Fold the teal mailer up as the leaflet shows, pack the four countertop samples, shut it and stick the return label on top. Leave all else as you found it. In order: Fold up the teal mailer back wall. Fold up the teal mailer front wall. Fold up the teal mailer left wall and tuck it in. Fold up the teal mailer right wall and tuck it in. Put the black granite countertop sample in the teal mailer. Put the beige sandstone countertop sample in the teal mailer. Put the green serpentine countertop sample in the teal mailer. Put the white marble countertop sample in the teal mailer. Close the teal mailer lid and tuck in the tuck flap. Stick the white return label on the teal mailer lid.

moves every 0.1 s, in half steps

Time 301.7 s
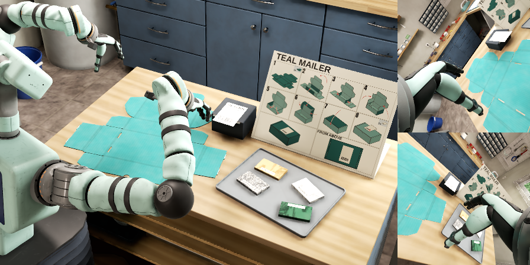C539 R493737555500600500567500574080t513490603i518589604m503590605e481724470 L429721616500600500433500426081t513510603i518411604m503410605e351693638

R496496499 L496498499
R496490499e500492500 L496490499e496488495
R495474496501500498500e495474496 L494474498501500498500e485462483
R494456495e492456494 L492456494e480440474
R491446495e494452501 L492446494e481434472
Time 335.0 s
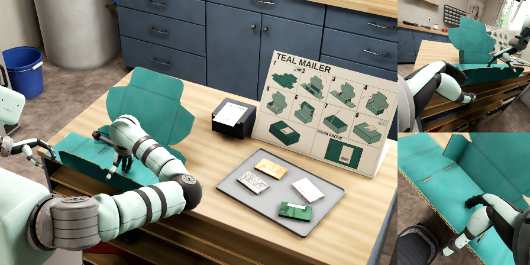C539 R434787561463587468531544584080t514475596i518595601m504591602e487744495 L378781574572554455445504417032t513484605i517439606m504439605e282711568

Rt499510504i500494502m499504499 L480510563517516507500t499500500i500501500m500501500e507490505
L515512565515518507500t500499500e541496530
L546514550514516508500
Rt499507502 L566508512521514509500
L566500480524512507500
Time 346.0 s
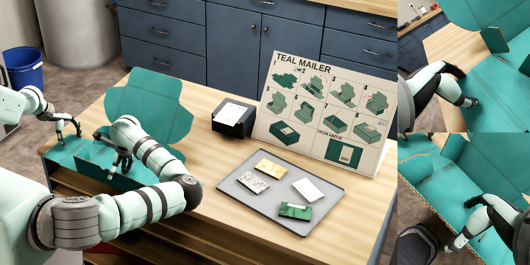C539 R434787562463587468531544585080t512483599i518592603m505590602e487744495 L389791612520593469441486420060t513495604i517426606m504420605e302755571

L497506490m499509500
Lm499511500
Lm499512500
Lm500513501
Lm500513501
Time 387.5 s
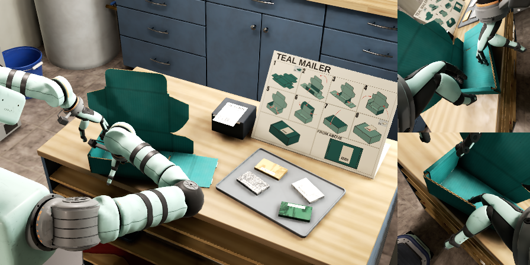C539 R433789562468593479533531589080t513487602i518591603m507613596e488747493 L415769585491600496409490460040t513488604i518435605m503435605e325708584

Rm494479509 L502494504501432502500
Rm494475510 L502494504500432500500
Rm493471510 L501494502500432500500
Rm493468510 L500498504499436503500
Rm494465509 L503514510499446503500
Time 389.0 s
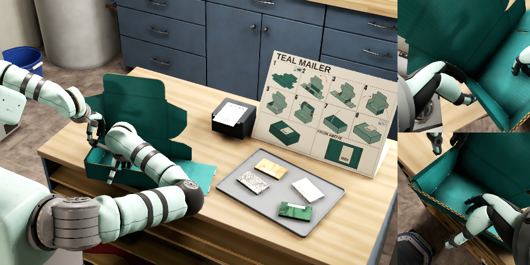C539 R433789561467592477533534588080t513487602i518593602m501573605e488746493 L416772588495599491461490408040t513488604i518435605m503434605e339702582

Ri499495502m503532495
Ri499495502m504533494
Rm505534493
Ri500501500m504534492 L499500503
Ri501502499m503534491 L499500503498500501500
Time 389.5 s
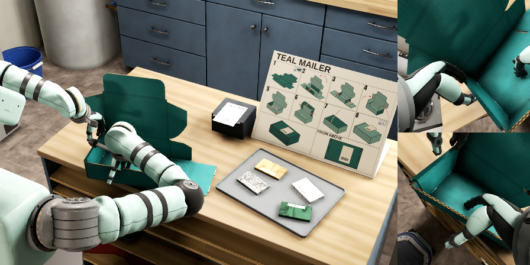C539 R433789561467592477533534588080t513487602i517590604m506584603e488746493 L416772588495599491461490408040t513488604i518435605m503434605e339702582

Ri501502499m502533491
Rm502532490
L498502501500496500500
Rm499524492 L495506498500492500500
Rm497515495 L494508497499490498500
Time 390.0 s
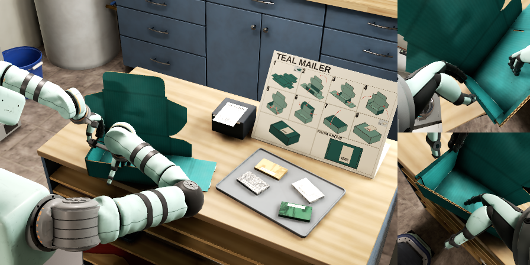C539 R433789561468592478533532589080t513487602i518591603m511607597e488746493 L415772587495599490464489407040t513488604i518435605m503434605e339702582

Rm494507499 L493508495499488498500
Rm493500502 L492508493500488500500
Rm492495504 L493508492500488500500
Rm491491506 L495508496500492500500
Rm490487508 L496506497498496501500
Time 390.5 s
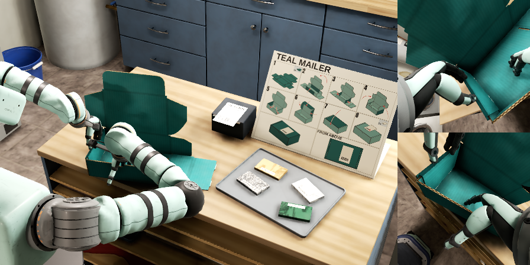C539 R433789561468592479532532589080t513487602i518591603m510613596e488747493 L414774586497600491473490404041t513488604i518434605m503434605e340702582

Rm490483509
Rm489480509 Li499501500
Rm489476510 Lm500501501
Rm489472510 L496508497
Rm490468510 L496514497i498501500
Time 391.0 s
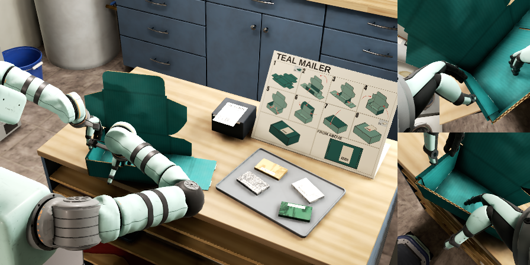C539 R434788562468593480532531590080t513487602i518591603m507609598e488747493 L414774586498600491473490404041t513488604i519434605m503434604e340702582

Rm490465509
Rm492463507 L496514497m500500502
Rm493464505
Rm495469503
Li498500500
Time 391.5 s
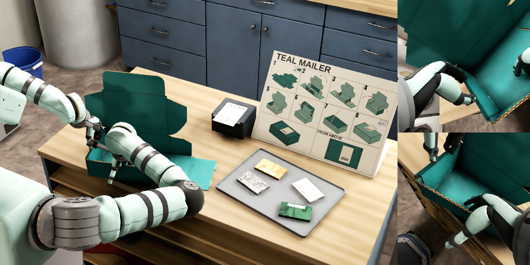C539 R434789562468592478532532589080t513487602i518591603m500574605e488747493 L415774586498600491473491404040t513488604i518435605m503435604e340702582

Rm499494501 L494516497m501499503
Rm500513500 L494520497
Ri499498501m502521500
Rm503522499
Ri498496501m503524498 Li498500500m501499503
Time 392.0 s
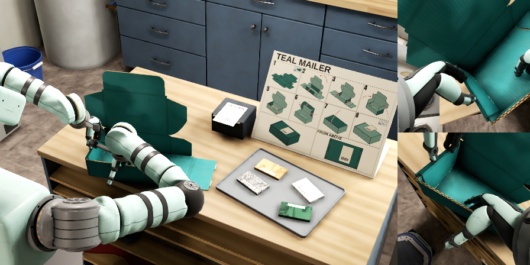C539 R434789561467592477533534588080t513488602i519594602m500572605e488747493 L414774586498600492473492404040t513488604i518435605m503435604e340702582

Ri498496501m503527497 Lm501499504
Rm503530496
Ri498497501m505531495 Lm501498504
Ri499498501m505533494 L496522497
Ri500501500m504534493
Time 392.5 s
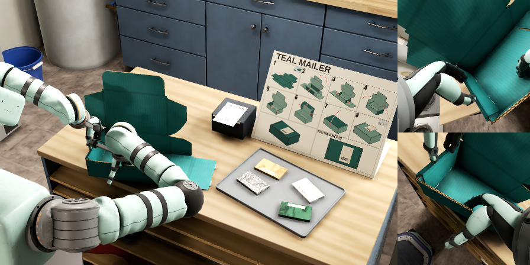C539 R434789560467592477533534588080t513487602i517590603m505581604e488746493 L414774586498600493474492404040t513488604i518434606m503435605e341702582

Ri501501500m503533492
R497508504t500497498i501504498m502535488 L495522498
R497498504t500493496i501507496m502538483 Li497500499
R500488504m501533483
R499476503m499515489 Lm502497504
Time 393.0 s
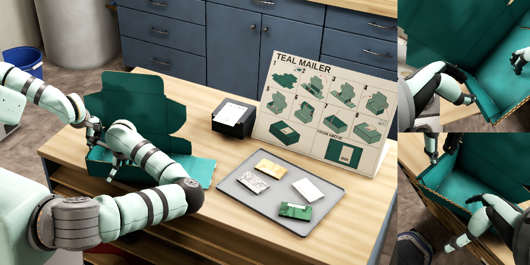C539 R434787561467591476533535588080t513481599i518597600m508622588e488745494 L415774587498600492474492404038t513488604i518437605m503437604e340702582

R497474499t501499500m496487508
Rm496478512 Lm502494504
Rt501500500m497478511 Li497497500m503494504
R500498500t499500500 Lm503494504
Rm499495502 Li497497500
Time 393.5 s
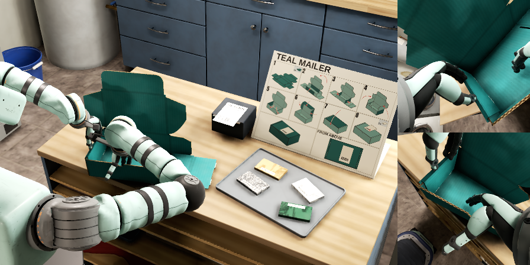C539 R433784561466591475532536588080t514480599i518598599m504600600e489743494 L414774586498600492474492404040t513488604i518435605m503436604e340702582

Rt500501500 Li497497501m503494505
Rt500500499
R497500504 Lm503493505
Rt500499500 Lm503493504
hold
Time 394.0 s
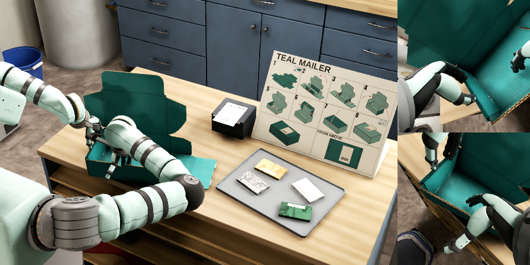C539 R433784561466591475532536588080t513481598i518598599m503599600e488743494 L414774586498600492474492404040t513488604i518435606m503435605e340702582

hold
R543476490 L496508497
R586450478501502502500 L496494497i497497499
R595432466503504505500 L498492496497498506500m504493503
R585424456508506510500 L499492494500498512500m503494501
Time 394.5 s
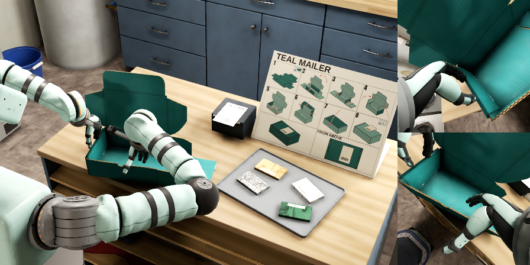C539 R450774556463590478533535588080t513481599i518598599m503599600e497737484 L414773586494599491475490404044t513488604i516432605m506430609e341700581

R571426443511510512500e546470404 L499490494501498513500i499502500m502496500
R559438429514514517500e538480390 L499490494503498514500i501502500m499502498
R540462410520520528500e530494358 L499494494502496512500m498505497
R520488403524524532500 L498500496501498511500i501501500m498505497
R506498435516516521500 L499504498502500508500i501501500m498503498
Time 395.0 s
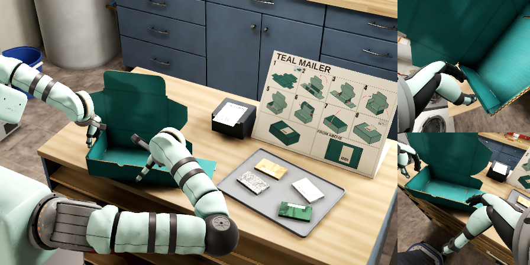C539 R461763535444583502542527587080t513481599i518598599m503599600e506732449 L414772585483598493478489403041t513488604i517434605m504433606e347697579

L497510499
R496500500 L495516503
L497516504500498500500
L496514497
L495512496498500501500i501496501
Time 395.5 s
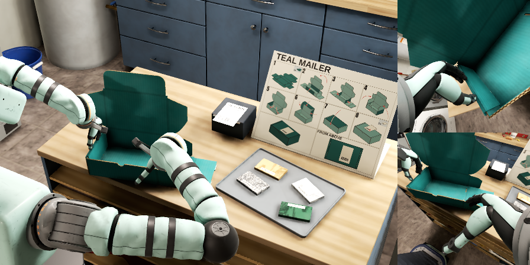C539 R461763534442582503542527587080t513481599i518598599m503599600e506731445 L414773585483598494478491403040t513488604i517437604m503434605e349698579

hold
L495512498i502496501
Li502496502
hold
R496496502 Li501495502
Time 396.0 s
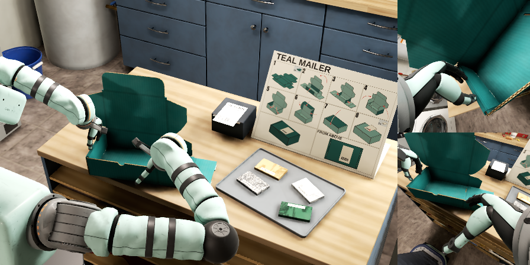C539 R461763534442582503542527587080t513481599i518598599m503599600e506731445 L414774585483598495478491403040t513488604i518437605m503434605e349698579

hold
Li501494501
hold
Li502493501
hold
Rt500501500
Rt500502501i500498502m500498501 Li502492500
Rt500505503i500495504m500496503
Rt500507504i500492504m500493504
Rt500507503m500493503 Li501491501
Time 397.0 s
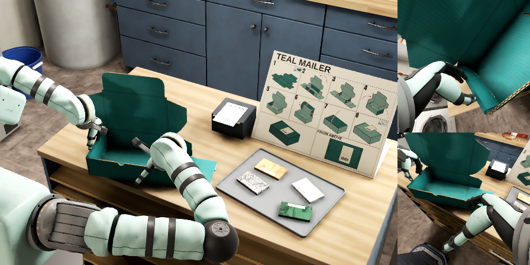C539 R461763534442581503542527587080t513484601i518593603m503595603e506731445 L414774585483598495478491403040t513488604i518436605m503434605e349698579

Rm500495502
Ri500501500
Rm500499501
R496498502 Li502491501
hold
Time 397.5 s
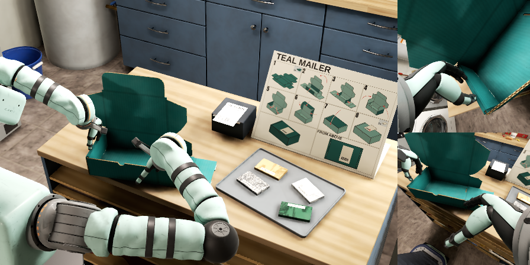C539 R460763534442581503542527587080t513489603i518589604m503590605e506732445 L414774585483598495478491403040t513488604i518435605m503434605e349698579

R504500507499498498500t500508502i500498501m500497500 Li502490501
R535506540500490491500t500514501i500492501m500491500
R567512577502482483500t500514501i500489501m500488500
R583514594503478480500t500506500i500489500m500488500
R586516594503476480500t499504500m500495500
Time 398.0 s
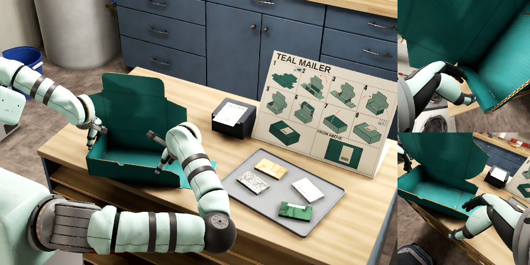C539 R473765547450587497534523591062t513503604i518577606m503578605e505735457 L414773585483598495478491403040t513488604i518435605m503434605e349698579

R583516594502476478500i500499499m500495500
R583516594502478478500t500503500m500499500 Li501489501
R579524591503480480500t500507500i500497500m500498500
R569536588504482482500t501500500i500498500m500499500
R548564579502490487500t500499500 Li502488500
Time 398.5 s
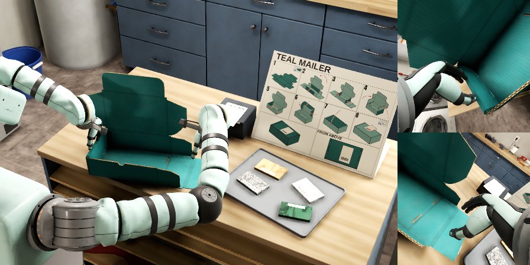C539 R496773571466593489517518597054t513508604i518574605m503575605e497739482 L414773585483598495478491403040t513488604i517436606m503434605e349698579

R525586566
R511580542502500495500
R502562517
R498542496
R496524484 Li502487500
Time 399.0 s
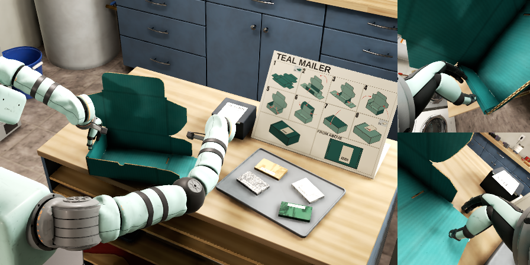C539 R500791580469595489516516597056t513506604i518574605m504574605e489745493 L414774585483598495478491403040t513488604i518435605m503434605e349698579

R493512470499506498500
R490510453497512499500
R489510442496516502500m499497501 Li502488501
R487508439496520502500m499495501
R484508438496522502500m498494501
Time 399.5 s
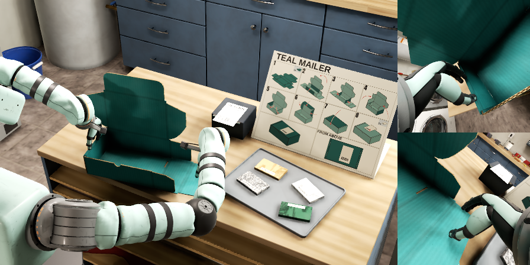C539 R497791569470595494527514595057t513506604i518574605m505577604e496748476 L414773585483598495478491403042t513488604i518432605m503434605e349698579

R481508440495520503500m498494501
R481508444495518503500m498494501 Li502492500
R483508452495516503500m498494501 Li502494500
R484508459495514503500m498494501 Li502496500
R484508463496512502500m498494501 Li502497500
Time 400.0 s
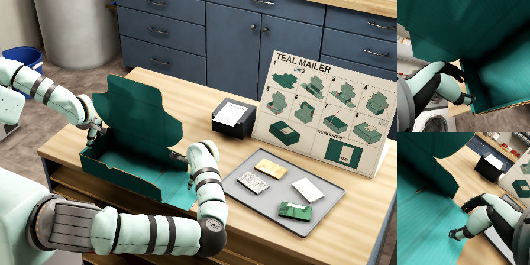C539 R493791557469595499541515590056t513506604i518574605m504575605e501748461 L414773585483598495478491403043t513488604i517429606m503434605e349698579

R489508476496508502500 Li503498500
Li502500500
Rm499496501 Li502501501
Li502502501
R498506496t500497500i500502500m499498502 L496508497t500498500i501501500m500502500
